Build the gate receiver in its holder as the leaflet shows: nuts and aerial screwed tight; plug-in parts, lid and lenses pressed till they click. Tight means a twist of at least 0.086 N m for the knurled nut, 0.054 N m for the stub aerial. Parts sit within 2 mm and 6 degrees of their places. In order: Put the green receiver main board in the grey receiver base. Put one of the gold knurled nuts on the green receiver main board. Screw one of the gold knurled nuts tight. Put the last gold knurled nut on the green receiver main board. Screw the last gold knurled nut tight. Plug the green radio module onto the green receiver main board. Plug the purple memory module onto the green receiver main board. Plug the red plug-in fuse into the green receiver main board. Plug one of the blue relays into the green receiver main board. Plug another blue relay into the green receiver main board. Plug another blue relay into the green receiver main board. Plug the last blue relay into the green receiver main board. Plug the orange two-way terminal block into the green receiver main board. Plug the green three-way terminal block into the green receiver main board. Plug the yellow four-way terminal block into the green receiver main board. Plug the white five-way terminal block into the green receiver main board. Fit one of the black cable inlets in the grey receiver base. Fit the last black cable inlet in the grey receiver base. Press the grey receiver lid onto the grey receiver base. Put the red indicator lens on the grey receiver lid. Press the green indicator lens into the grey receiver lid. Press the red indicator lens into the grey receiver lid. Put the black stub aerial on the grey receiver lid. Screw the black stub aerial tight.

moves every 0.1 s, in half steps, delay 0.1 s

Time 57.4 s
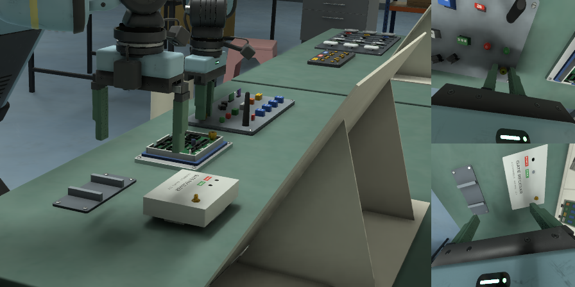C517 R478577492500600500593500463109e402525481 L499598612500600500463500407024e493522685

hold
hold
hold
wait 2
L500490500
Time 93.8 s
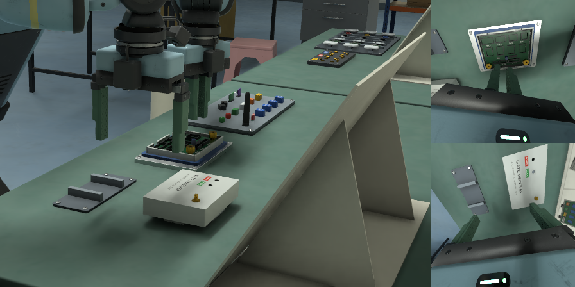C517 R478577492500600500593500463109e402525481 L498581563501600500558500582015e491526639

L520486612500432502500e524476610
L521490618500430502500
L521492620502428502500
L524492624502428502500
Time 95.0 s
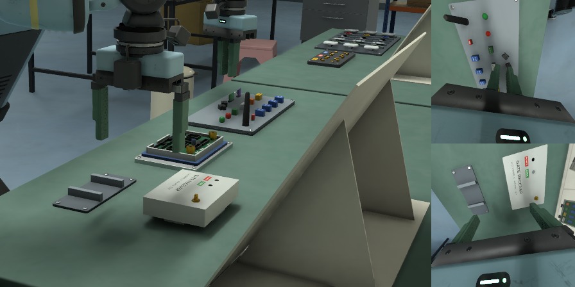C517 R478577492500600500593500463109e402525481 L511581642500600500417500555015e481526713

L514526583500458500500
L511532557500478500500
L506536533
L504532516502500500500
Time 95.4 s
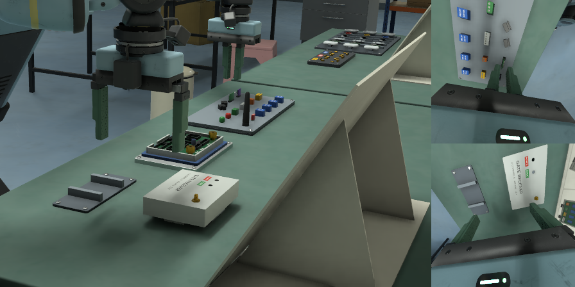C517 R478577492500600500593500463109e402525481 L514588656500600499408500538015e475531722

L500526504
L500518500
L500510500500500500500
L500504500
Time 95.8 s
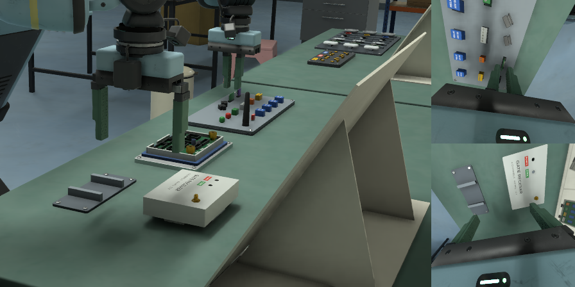C517 R478577492500600500593500463109e402525481 L514592656500600500407500538015e475532722

L500502500
hold
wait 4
L500504498
L500508496
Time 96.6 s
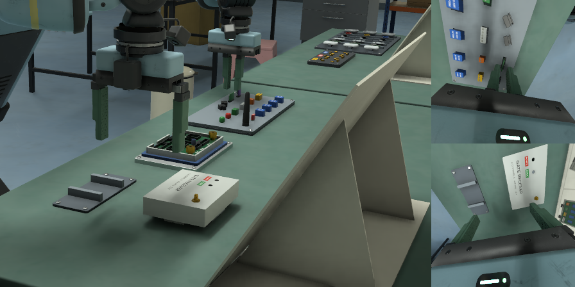C517 R478577492500600500593500463109e402525481 L514592656500600500407500538015e475532722

L498510496
L498510498
L500512498
L500514498
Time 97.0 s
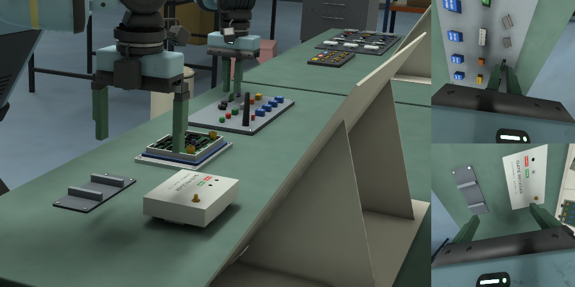C517 R478577492500600500593500463109e402525481 L514595656500600500407500538015e476533721

L500514500
L500510500
L500506500
hold
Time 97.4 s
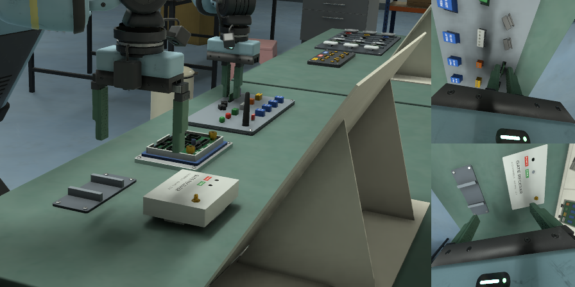C517 R478577492500600500593500463109e402525481 L514597655500600500407500538015e476533721

hold
L500500500500500500485
hold
hold
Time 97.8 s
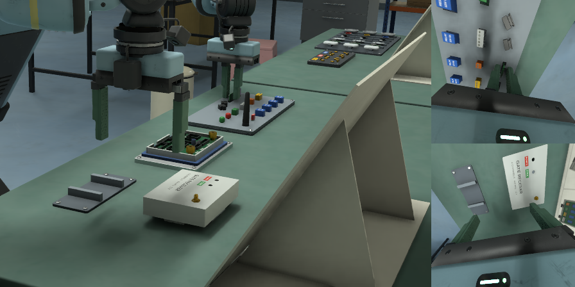C517 R478577492500600500593500463109e402525481 L514597655500600500407500538005e476533721

hold
hold
hold
L500490500e502490500
L500480500
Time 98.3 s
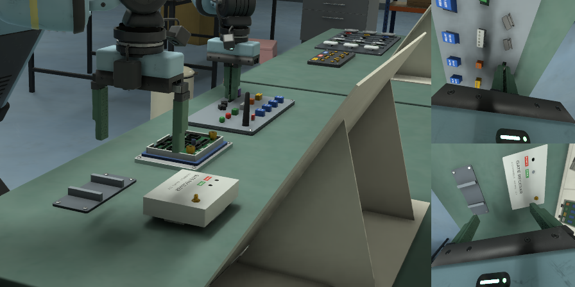C517 R478577492500600500593500463109e402525481 L514597655500600500407500538003e476532721

L500470496
L499466488
L496464470
L494466452
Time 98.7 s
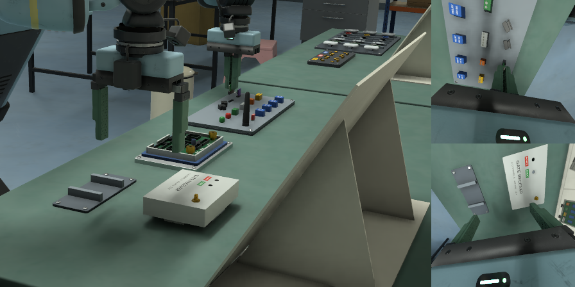C517 R478577492500600500593500463109e402525481 L513590652500600500407500538003e477530719

L489466431
L487468413e539472439
L485472395e544470420
L484476385e545472406
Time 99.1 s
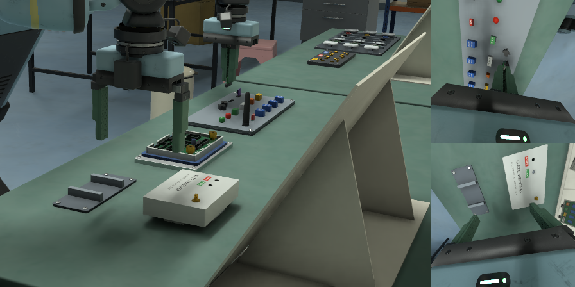C517 R478577492500600500593500463109e402525481 L511582634500600501407500538003e485525706

L481482381
L483486381498500500500
L481492381
L483494379e518486389
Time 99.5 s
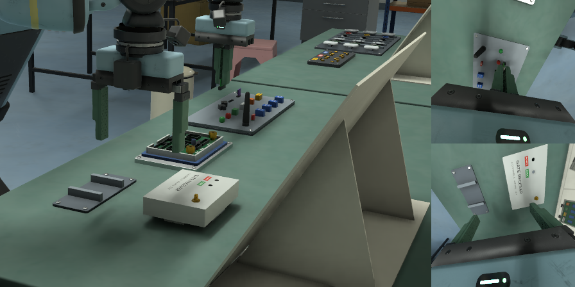C517 R478577492500600500593500463109e402525481 L507579608500600501407500538003e493521683

L483498379
L481500381498500500500
L482506387
L485508395
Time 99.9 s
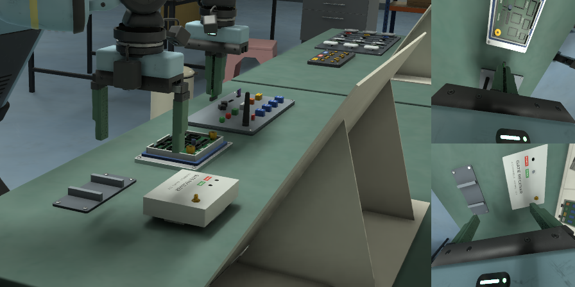C517 R478577492500600500593500463109e402525481 L503579582499600501407499538003e494521657

L487512411
L491516429
L494524452
L497532472
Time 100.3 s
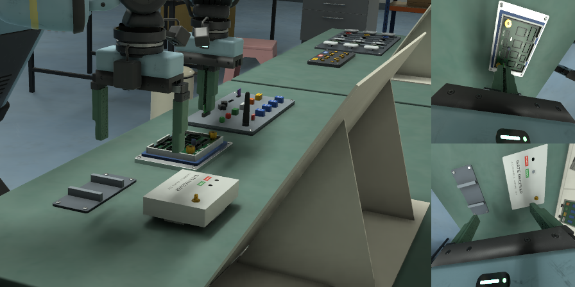C517 R478577492500600500593500463109e402525481 L501583566500600500407500538003e491524641

L499530488
L500524498
L500516500
L500510500
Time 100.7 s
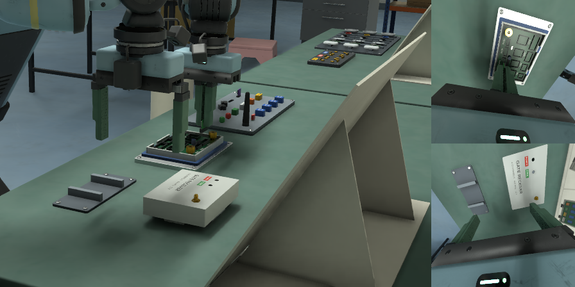C517 R478577492500600500593500463109e402525481 L501588564500600500407500538003e491527640

hold
L500502500
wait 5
L500506500
L500512502500498500500
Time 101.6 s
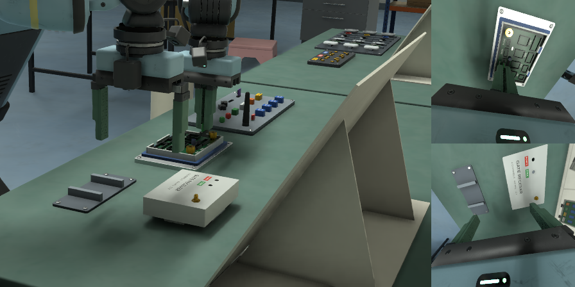C517 R478577492500600500593500463109e402525481 L501589564500600500407500538003e491527640

L500514502
L502512502
L502510500e500498496
L500508500
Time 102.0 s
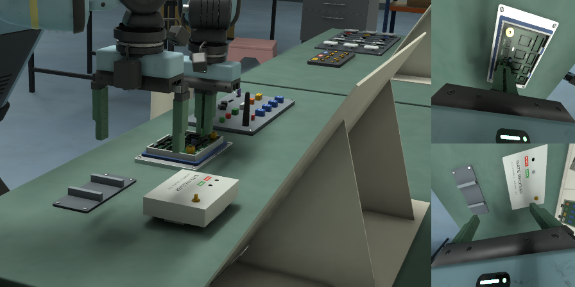C517 R478577492500600500593500463109e402525481 L501592565500600500407500537003e491528640

L498504500
L500506500
L502508500
L500508500
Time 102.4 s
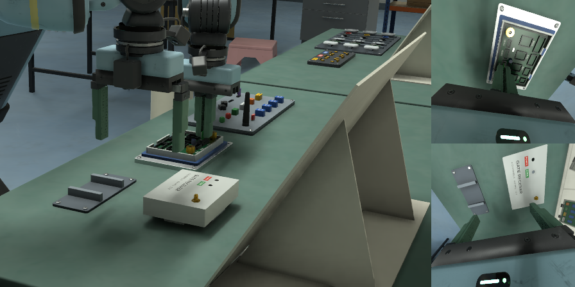C517 R478577492500600500593500463109e402526481 L501593565500600500407500537003e491528640

hold
hold
L500516500
L500524500
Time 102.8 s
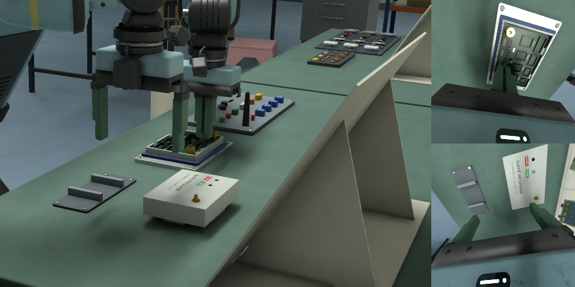C517 R478577492500600500593500463109e402526481 L501593564500600500407500537003e491529640

L500526500
hold
L500526500
L500524500
L500512500
L500502500
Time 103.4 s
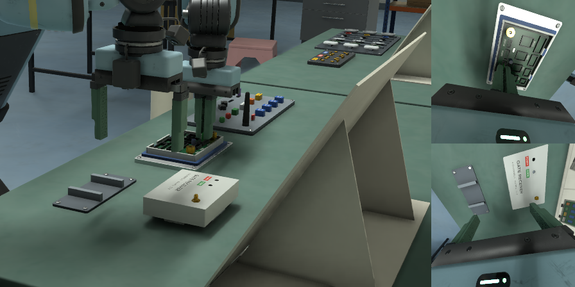C517 R478577492500600500593500463109e402526481 L501594564500600500407500537003e491529639

L500496500
L500494500
L500494500
hold
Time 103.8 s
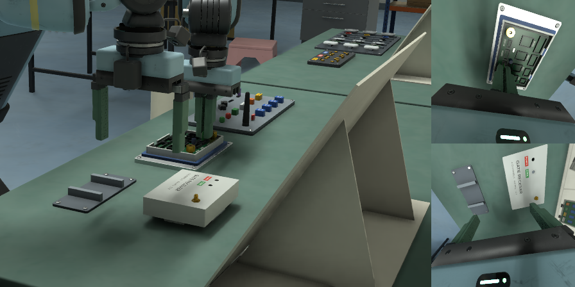C517 R478577492500600500593500463109e402526481 L501593564500600500407500537003e491528640

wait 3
L500502500
L500504500500500500510
L500504500500500500508
hold
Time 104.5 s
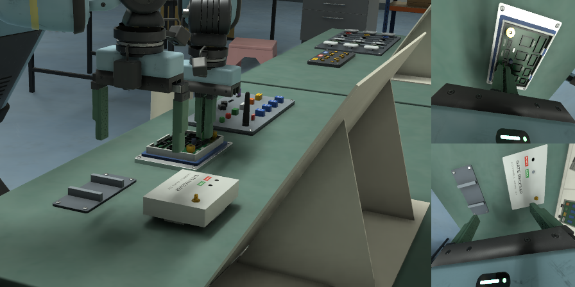C517 R478577492500600500593500463109e402526481 L501593564500600500407500537013e491529640

hold
hold
hold
L500490500
L500476502
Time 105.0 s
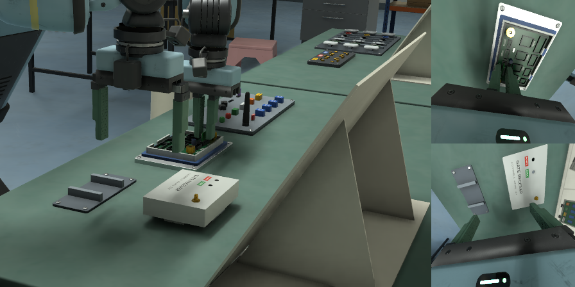C517 R478577492500600500593500463109e402526481 L501593564500600500407500537011e491528640

L500462504
L501454510500500500503
L506456532
L511464557
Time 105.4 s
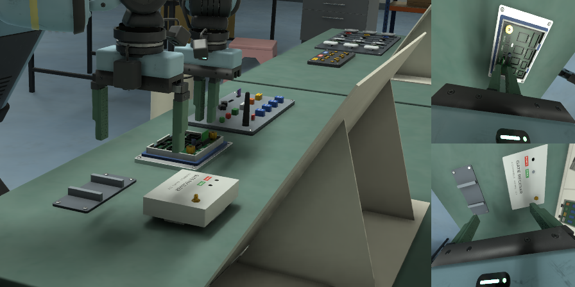C517 R478577492500600500593500463109e402526481 L502584568500600500407500537011e492524644

L516472583
L519478604e512480599
L521484618
L522488626
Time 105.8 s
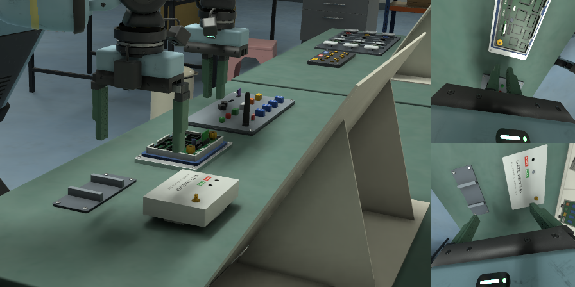C517 R478577492500600500593500463109e402525481 L505578589500600499407501537014e494520665

L524494630
L524498628502500500500
L522502630e472506616
L522502630e464508613
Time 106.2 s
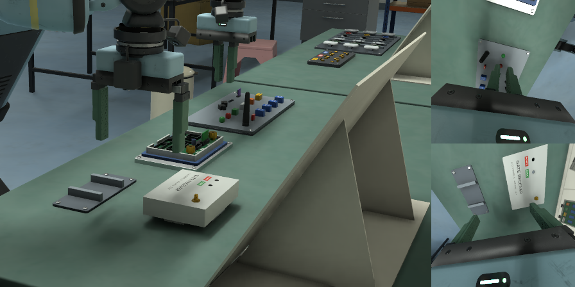C517 R478577492500600500593500463109e402525481 L510578618500600500407500537014e491521692

L524504630e457516608
L524510628e452524601
L522514626e449522589
L521518622
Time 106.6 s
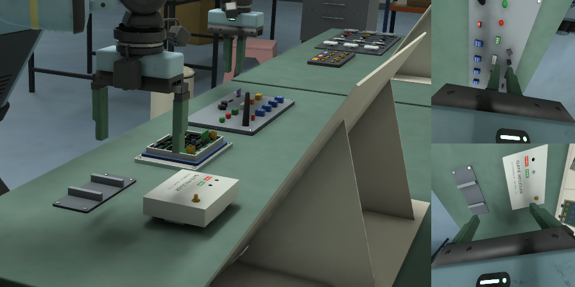C517 R478577492500600500593500463109e402525481 L515580646500600499407500537014e480526714

L519524606502500500500
L515530589
L512534561
L506538535
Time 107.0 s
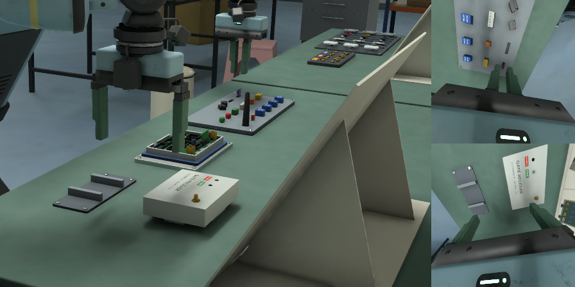C517 R478577492500600500593500463109e402525481 L518586665500600500407500537014e471531726

L502534516
L500526504
L500516498
L500510498
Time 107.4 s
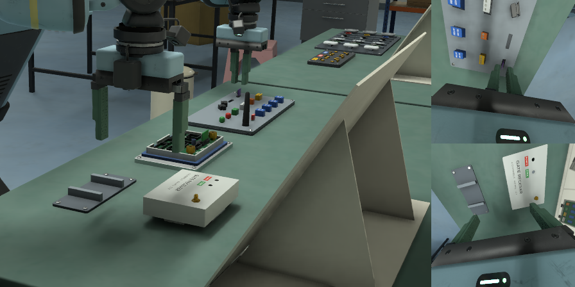C517 R478577492500600500593500463109e402525481 L518592667500600500407500537014e470533727

hold
L500502500
hold
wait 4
L500504500
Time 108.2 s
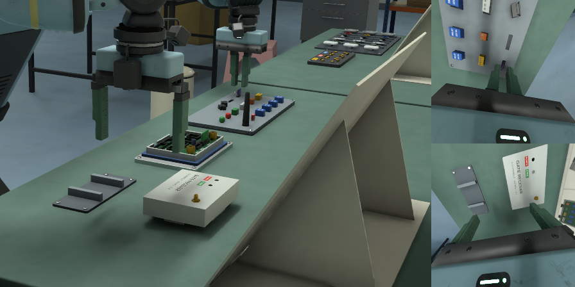C517 R478577492500600500593500463109e402525481 L518593667500600500407500537014e470533726

L500508500500502500500
L500508500
L500508498
L500510498
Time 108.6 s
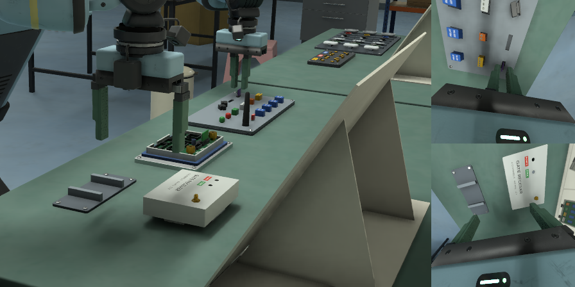C517 R478577492500600500593500463109e402525481 L518595667500600500407500538014e471533726

L500512500
L500512502
L500508500
L500506500
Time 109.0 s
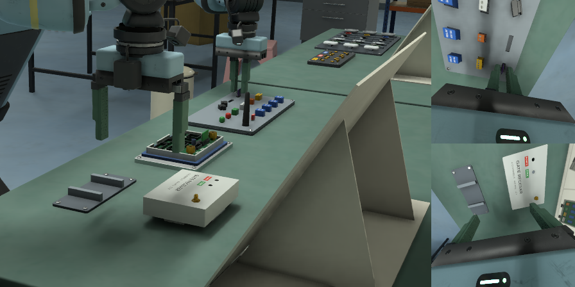C517 R478577492500600500593500463109e402525481 L518597667500600500407500538014e471534726

hold
hold
L500500500500500500485
hold
hold
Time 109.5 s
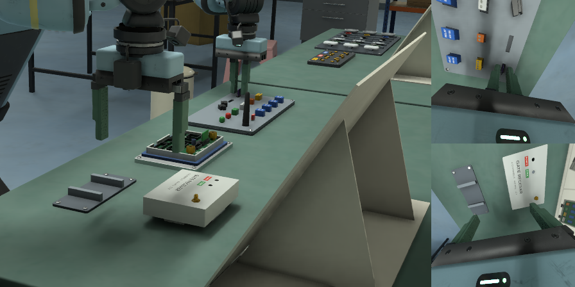C517 R478577492500600500593500463109e402525481 L518597667500600500407500538006e471534726

hold
hold
hold
L500490500
L500478498
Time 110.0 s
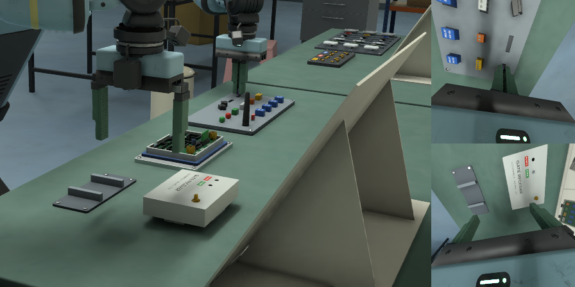C517 R478577492500600500593500463109e402525481 L518596667500600500407500538003e471534726

L499466494
L498458486
L494458465e514480482
L489464443e525474471
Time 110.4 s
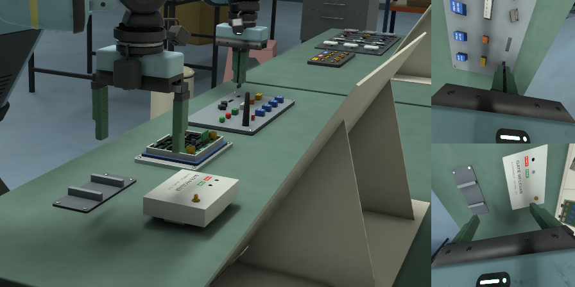C517 R478577492500600500593500463109e402525481 L517588663500600500407500538003e472531725

L486468419
L482472402
L478476390
L477482382
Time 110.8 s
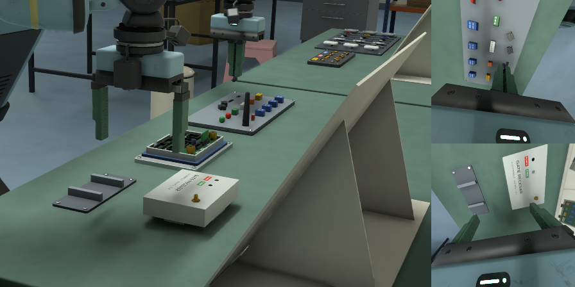C517 R478577492500600500593500463109e402525481 L514582643500600501407500538003e482526712

L479484378498500500500e545472410
L477488378
L477490380
L477492380
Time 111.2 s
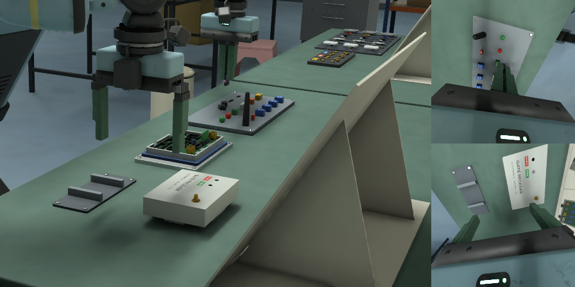C517 R478577492500600500593500463109e402525481 L509579616500600501407500538003e491521690

L477494380e521488391
L477496378498500500500e512486386
L477498378
L477502380
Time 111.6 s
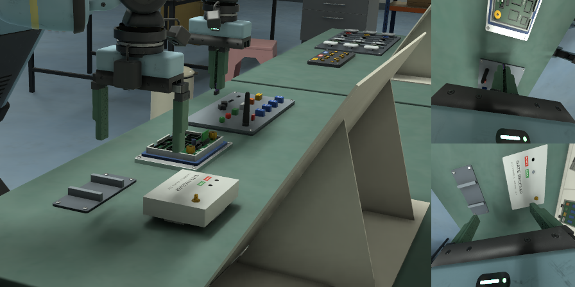C517 R478577492500600500593500463109e402525481 L504578589500600501407500538003e494519665

L478508386
L478510392
L482516405
L486522423
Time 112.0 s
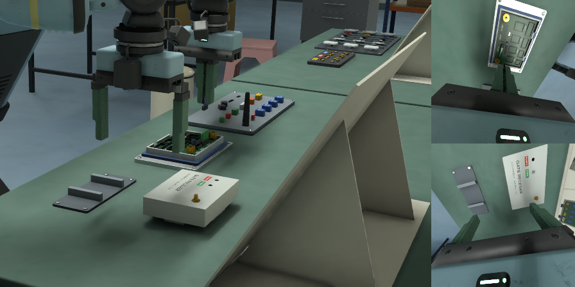C517 R478577492500600500593500463109e402525481 L500580566500600501407500537003e491522641

L492530449
L494534470
L498530486
L500524496
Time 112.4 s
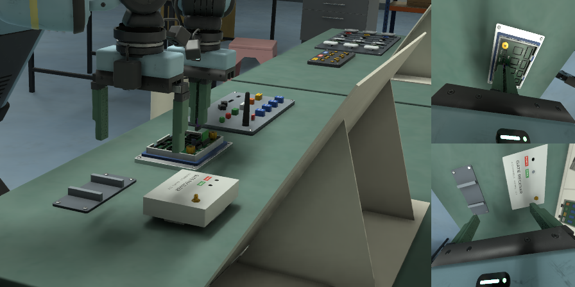C517 R478577492500600500593500463109e402525481 L498587558500600500407500538003e489526633

L502516500
L502510502
L500506502
hold
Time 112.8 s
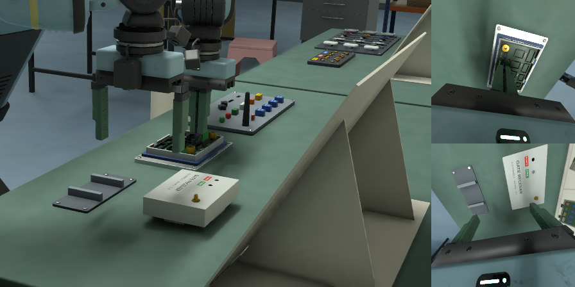C517 R478577492500600500593500463109e402525481 L499589558500600500407500538003e489528633

hold
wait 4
L500504500
L502510500
L502512500500498500500
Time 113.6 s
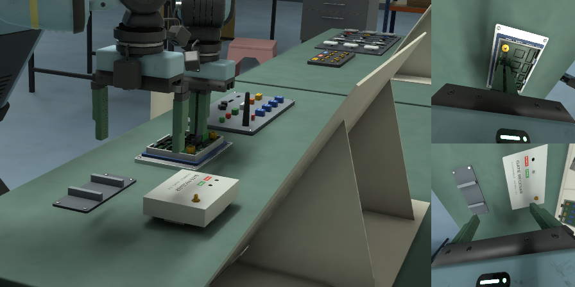C517 R478577492500600500593500463109e402525481 L499590558500600500407500538003e489528633

L500510498
L500508498
L500506500
L500506500
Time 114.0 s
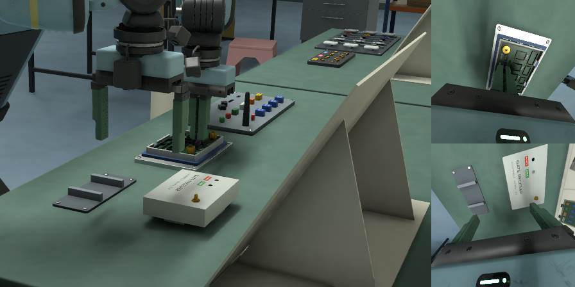C517 R478577492500600500593500463109e402525481 L499592558500600500407500537003e489529633

L500508500e498494500
L500510500e500500498
L500510500e500502502
hold
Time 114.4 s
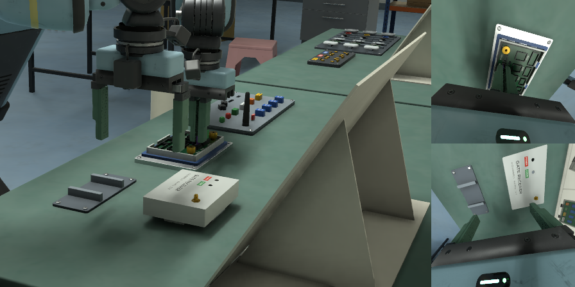C517 R478577492500600500593500463109e402525481 L499593558500600500407500537003e489529633

hold
hold
hold
L500516500
L500522500
